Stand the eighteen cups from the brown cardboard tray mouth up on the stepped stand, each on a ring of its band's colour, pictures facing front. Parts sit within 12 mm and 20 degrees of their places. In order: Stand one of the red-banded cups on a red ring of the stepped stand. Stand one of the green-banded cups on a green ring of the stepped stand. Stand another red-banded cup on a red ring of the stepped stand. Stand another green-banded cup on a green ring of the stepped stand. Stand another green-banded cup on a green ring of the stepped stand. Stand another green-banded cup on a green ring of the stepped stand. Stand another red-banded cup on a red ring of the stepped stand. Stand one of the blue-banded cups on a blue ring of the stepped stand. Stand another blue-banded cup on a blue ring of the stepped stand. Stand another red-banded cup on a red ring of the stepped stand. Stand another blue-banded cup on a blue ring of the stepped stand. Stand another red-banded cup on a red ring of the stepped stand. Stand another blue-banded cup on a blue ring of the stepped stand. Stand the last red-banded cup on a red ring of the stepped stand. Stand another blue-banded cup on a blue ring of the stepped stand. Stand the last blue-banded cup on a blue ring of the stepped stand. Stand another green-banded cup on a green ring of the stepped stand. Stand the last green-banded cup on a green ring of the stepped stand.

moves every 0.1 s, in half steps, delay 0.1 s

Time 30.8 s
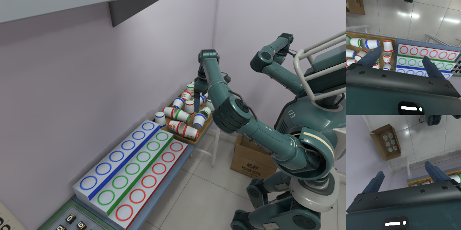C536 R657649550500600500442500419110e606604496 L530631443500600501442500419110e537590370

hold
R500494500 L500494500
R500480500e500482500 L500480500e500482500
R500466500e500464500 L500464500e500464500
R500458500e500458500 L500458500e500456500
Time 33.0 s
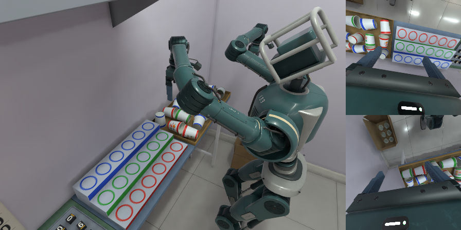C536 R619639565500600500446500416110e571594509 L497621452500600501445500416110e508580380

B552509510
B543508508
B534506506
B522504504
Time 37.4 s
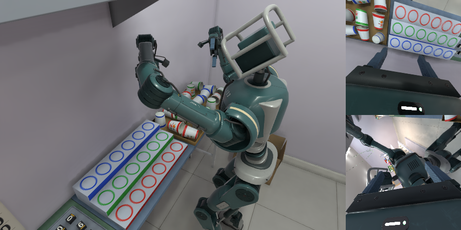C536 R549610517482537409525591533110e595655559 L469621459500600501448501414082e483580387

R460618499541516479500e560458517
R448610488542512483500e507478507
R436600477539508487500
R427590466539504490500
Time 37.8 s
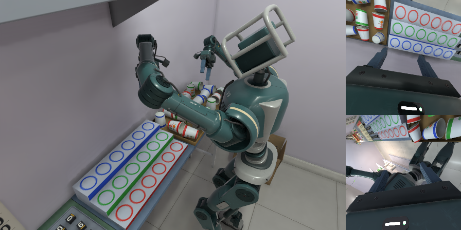C536 R540636517481566427544572553080e607648563 L469621459500600501448500414082e483580387

R419584461538504493500
R417578458536504494500
R416576456536502494500e408490482
R420578458535502495500e414490476
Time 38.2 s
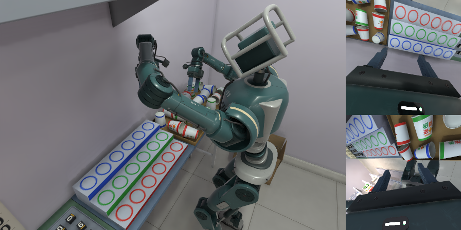C536 R522656509485584449551551569074e589651560 L469621459500600501448500414082e483580387

R422584462535502495500e414502464
R431590465533502496500
R441592471531502497500
R457578480524502497500
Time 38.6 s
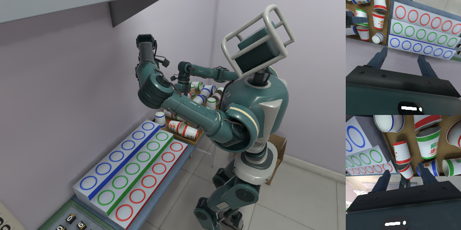C536 R506675501490595472554529579074e571651553 L469621459500600501448500414082e483580387

R473558486518500498500
R486530492
R495508496
hold
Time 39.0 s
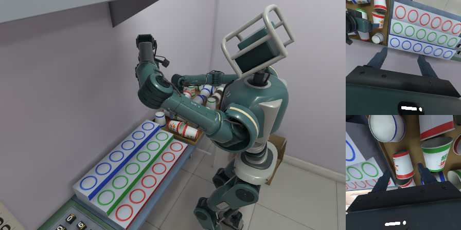C536 R499688498492599485555517582074e564654548 L469621459500600501448500414082e483580387

hold
hold
hold
R499524491
R499552484499502503500
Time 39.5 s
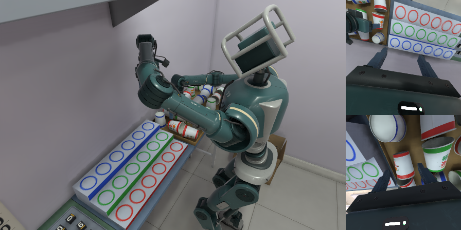C536 R499688498491598485555518582074e564654548 L469621459500600501448500414082e483580387

R497568483500502504500 L500500500
R494570487
R495558492
R497540495500500500476
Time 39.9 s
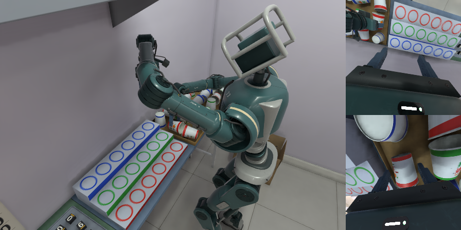C536 R498701495489598485555519581074e566660545 L469621459500600501448500414082e483580387

R498520497
hold
hold
R500496500 L501500502
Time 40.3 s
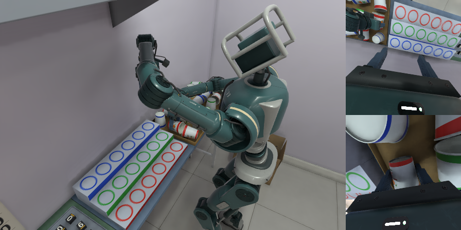C536 R498706494489598485556519581060e566662544 L469621459500600501448500414082e483580387

R502476503 L510504505503508501500
R504448507 L521506511507516500500
R508422505492508498500 L530510514512524500500
R509406499480520494500 L538512519517532501500
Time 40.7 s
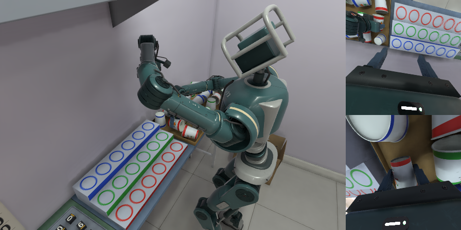C536 R498701494489598485555519581052e566660545 L472622461500600503443502418082e483581386

R508408490464534487500 L546514525521540503500
R506418480451544479500 L550516528522544505500
R506424475447546472500 L553516528520546506500e494512487
R506424472448546469500 L553516528521546508500e495510489
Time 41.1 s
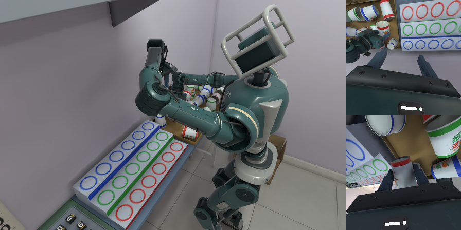C536 R500681492491593463574531559051e567657548 L481625466500598518422511438082e481584383

R505424471447544465500 L556516529524546511500e494514490
R504424469448540459500 L555516527522544512500e493514493
R504424469450536458500 L546512525521540511500
R505426473455530458500 L540512522518534510500
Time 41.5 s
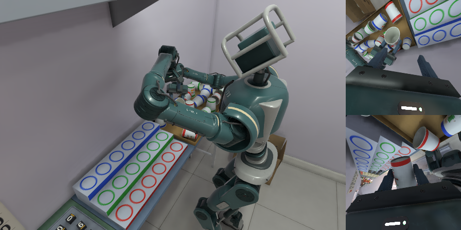C536 R502665486496573431595523519051e567659547 L493629472500594533405511470082e480586381

R503436479468520468500 L537510517513522509500
R504448483481512481500 L529508512506510506500
R503470489 L517506508503504501500
R501490497
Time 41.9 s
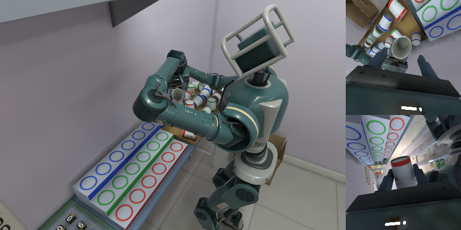C536 R502650482498554416600502499051e566659546 L501631476501591542401507488082e479588382

hold
hold
L499512506
L499524513
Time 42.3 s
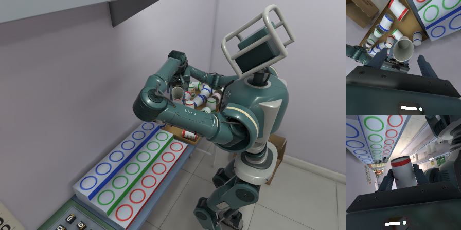C536 R503649481498553415600501499051e566658546 L502631476502590543401507489082e479588382

R498502501499500498500 L501532516
L501534516
L501530513e497502514
L499524510501500502476
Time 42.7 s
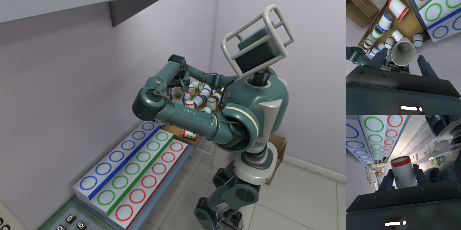C536 R502649481499552415600501499051e566658546 L502637479502591542401507489082e477590385

L501512506
L501504502500500500500
hold
L500500500
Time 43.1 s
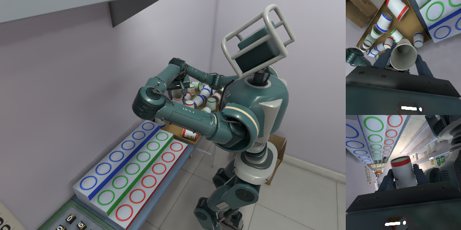C536 R502649481499552415600501499051e566658546 L502641481501590543401507489062e477590387

hold
R500498500501500502523
hold
R500500500
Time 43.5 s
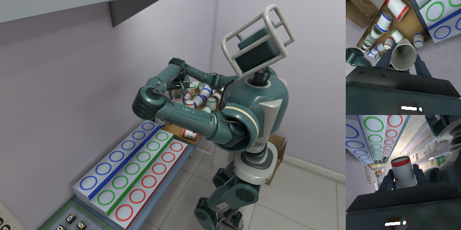C536 R502649481499553415600501499054e566658546 L502641481501590543401507489059e477590387

hold
hold
hold
L499496498
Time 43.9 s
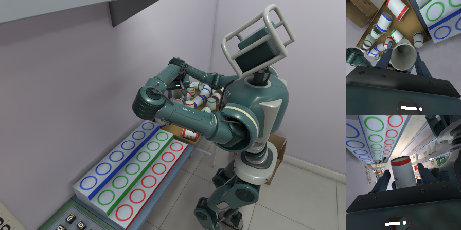C536 R502649481498553415600501499074e566658546 L502641481501590543401507489059e477590387

R500494507 L499476487
R502490518 L495458470499494498500
R502488529 L480470437495476489500
R503492536500500500506 L464496412493458481500e511514413
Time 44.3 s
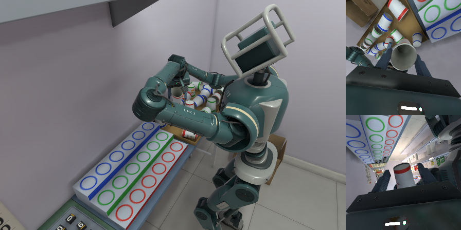C536 R503648484498553415600502499074e566657547 L501635476501591542401508485059e478589383

R506508536506496506500 L455518401490444476500e516522405
R511526536516490514500 L453528402489436474500e518530411
R513534532523486518500 L453532407487434475500e519534417
R513536528528482522500 L453536407487432475500e522538422
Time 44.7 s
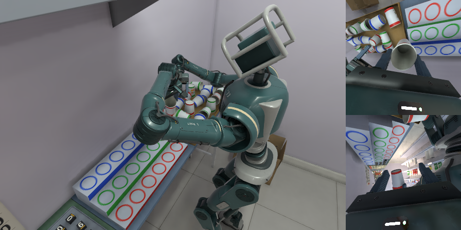C536 R504651492498559419600508504080e569656549 L491639455501593536420523444059e481594364

R510536524528480522500 L456538407488432477500e526540429
R510536524528480522500 L456538407487432480500
R512536523529478520500e513478518 L453536407487432480500
R513538525529476517500 L453536407488432481500
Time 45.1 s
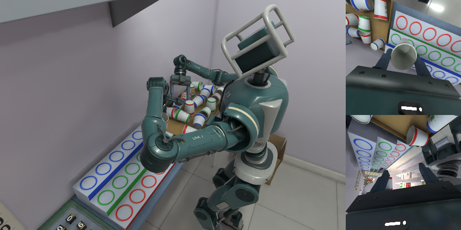C536 R507659497498575434595522522080e571655551 L481647435501596529463527411059e486603347

R510536524529476517500 L453538407488430484500
R509536522529476517500e510484512 L453538407486430485500
R511536521528474515500e513474518 L452536408486430485500
R512536523529474512500 L454536408487430487500
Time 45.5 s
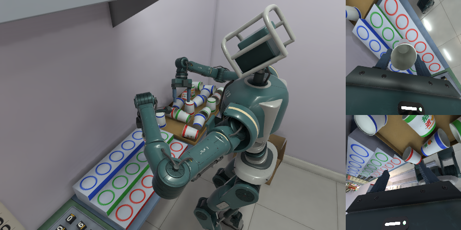C536 R509667502498588452586526544080e574650554 L471655414501598521516520403060e494614335

R510536524528474511500 L453536407488430489500
R510534524528472511500 L451538406487430491500
R510534524530472510500e504488507 L452538408487430494500
R512534523529472508500e506478510 L454536408487430494500
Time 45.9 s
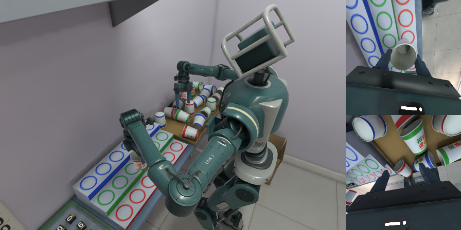C536 R512675507498596472572521566080e575648556 L460664394501599513565509425060e502622328

R511532521527474505500e503478508 L454536408489430493500
R509530522525474503500 L453538409488430496500
R507528519523478502500 L454540411487432499500
R508524516518482503500 L458542418488438500500
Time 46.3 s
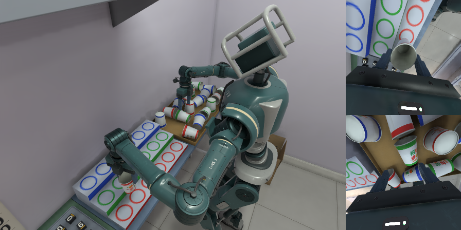C536 R514682512498600491556508582080e576644558 L450672374501600505595500469059e507627325

R508522514513488501500 L469548439494454501500
R507520512506494499500 L482548467497474502500
R504512507502498499500 L492530486
L496508498498498501500
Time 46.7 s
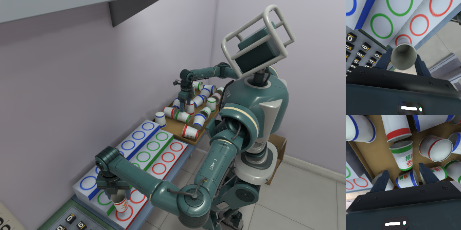C536 R515686515499600499550501587080e577644558 L445682362501600500600499498059e508628324

hold
hold
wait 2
R500530500 L503512501500508500500
R500560500502500499500 L506524501501516502500
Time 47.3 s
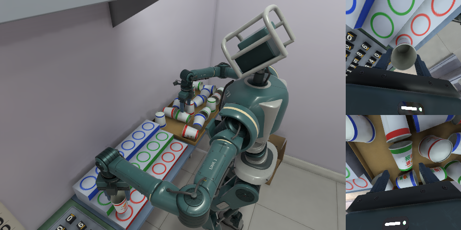C536 R516686515498600499550502587080e577645558 L444682362500600500600500498059e508628324

R501578502 L507532500503520501500e511512498
R498576501 L504534500503520501500e505508497
R500566500 L500532500503514501500
R500544500501500502470 L500526500500504500523
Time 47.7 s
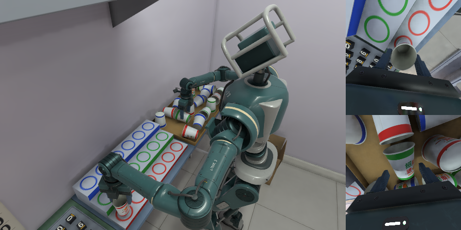C536 R515701515499600500550501587080e579651557 L445688362499600501599501485059e509629323

R500520500 L500514500
L502506499500500500500
R500500500
hold
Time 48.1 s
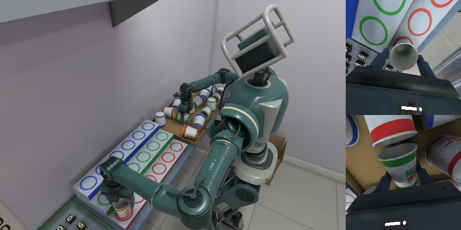C536 R515707515498600500550501587062e580653556 L445692362500600501598501483080e509629323

hold
R500498500 L498494501
R500488500 L499472503500498500500
R500476500 L503446508502492499500
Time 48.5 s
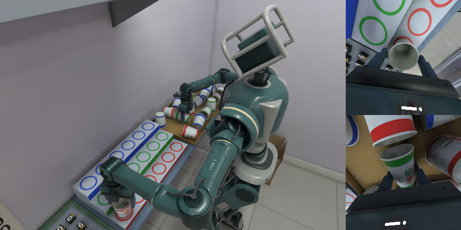C536 R515707515498600500550501587053e580653556 L445692362500600501598501483082e509629323

R500464500 L516436533505474490500
R500452500 L529436562507454481500
R497442495498496501500 L537446585507442477500
R498440485495490503500 L542462594506436472500
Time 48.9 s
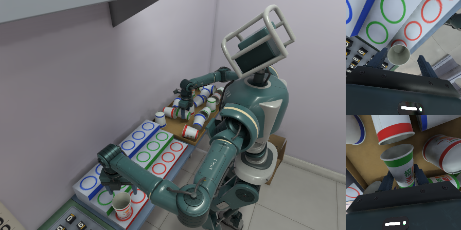C536 R515699515498600500550501587051e579650557 L449679369506600506600494502082e507627324

R495446477489478509500 L544472597505434471500
R494456471485466514500 L547474601501434468500
R493464469485462517500 L547474601498434466500
R490468466485462517500 L544474600497436464500e464472532
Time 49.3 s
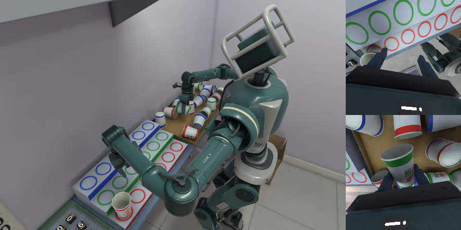C536 R514688510492599493535510593051e579647558 L458672390522596515584474547082e499622330

R489470464486462518500 L544476600494438464500e465466534
R491470463487462520500 L544476600491438463500
R493470462488462522500 L544474600490438461500
R493472462489464524500 L544474600488440458500
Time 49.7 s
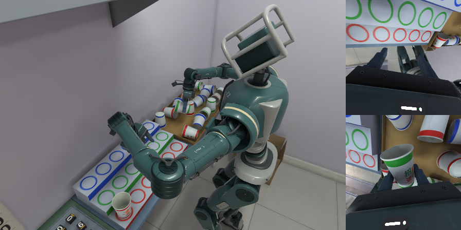C536 R512681503482596479505522597051e580646559 L468666412538589525544459580082e491616338

R492472460490464525500 L544472600484442456500
R492472460490464525500 L544474600481444455500e466472555
R490472461491466527500 L542474601480448456500
R492472460492466529500 L541472599479450454500
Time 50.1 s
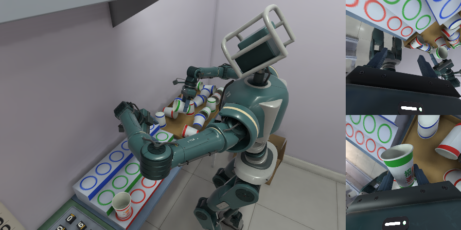C536 R511674494473590465473527592051e582647559 L478660434552578534492465593082e483610349

R493472462493468530500 L541472599476450451500
R493472462493470530500 L541472599474452450500
R492474465494474525500 L541474599472456451500e476482571
R493476469497480521500 L538474594473462453500e481482571
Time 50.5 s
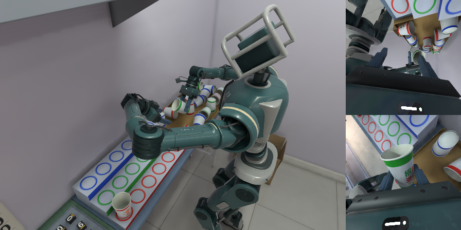C536 R509668486463581453446522581051e582649559 L488654456564564542451493587082e477606363

R495480473499488513500 L530478578480472465500
R497484476 L524486561488482477500
R499492487 L512492535495490489500
L502498511498496497500
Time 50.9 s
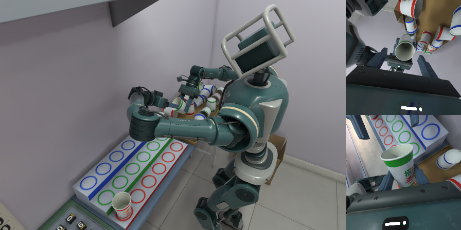C536 R508663480460576448436517575051e579650557 L495649473571553547436521573082e473603377

hold
L500500500
R500500500
L510506501504498502500
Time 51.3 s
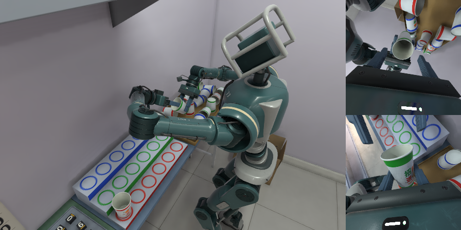C536 R508663479460576448436518575051e579650557 L496649474571552547435523572082e473603378

L519512504505496504500
L525516510505494504500
L525518517
L522518517501498502500
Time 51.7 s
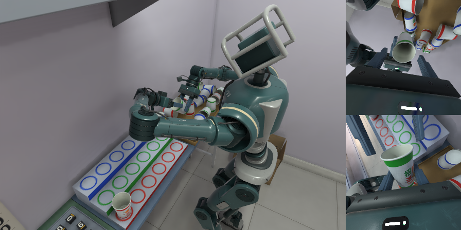C536 R508663479460576448436518575051e579650557 L500651476568552551432519571082e473604376

L517514513501500502476
L511508507500500500500
hold
hold
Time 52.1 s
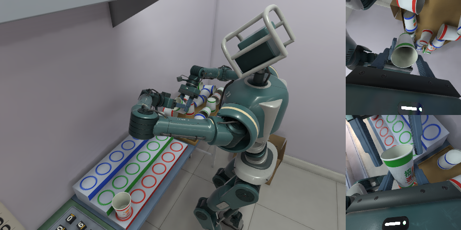C536 R508663479460576448436518575051e579650557 L503654479568553552432519570067e473604379

hold
hold
R498500501500500500524
hold
